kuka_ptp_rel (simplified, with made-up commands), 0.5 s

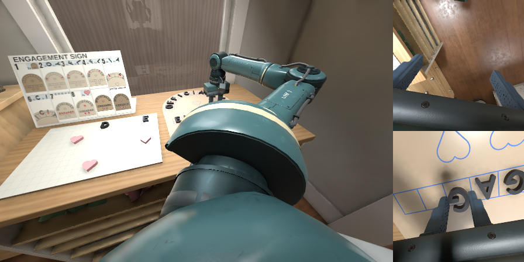R joints 82 123 -81 94 94 -93 24, 149 -661 862, -1 0 -100, 79 61 -1, 32. L joints 154 34 -120 91 -40 101 -131, 378 175 1136, 0 0 -100, 0 100 0, 110. Torso joints 258. Base. Head -72 40. Camera 56 -81 1195, 24 -73 -64, -95 -31 0

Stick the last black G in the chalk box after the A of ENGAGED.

R: PTP_REL {A1 -0.02, A2 -0.20, A3 -0.09, A4 -0.25, A5 -0.02, A6 0.09, A7 -0.05}
R: GRIP(0.1)
